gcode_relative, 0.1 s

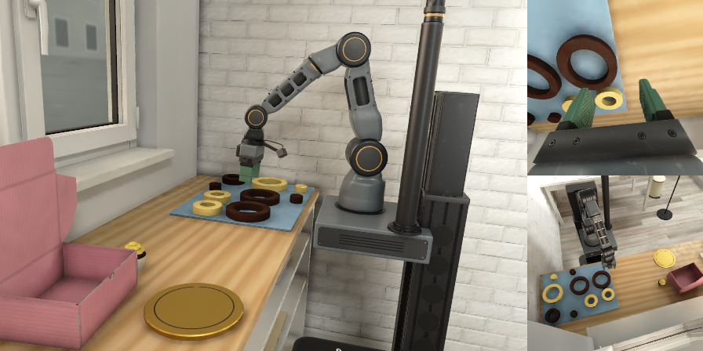R 410 59 167, 7 0 -100, 3 100 0, 67. Base. Camera 85 1306 475, 21 -95 -23, -97 -23 5

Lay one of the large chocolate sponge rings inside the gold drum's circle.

G91 G1 X3.1 Y-14.3 Z-15.4 A0.0 B-0.7 C0.1 S67.0
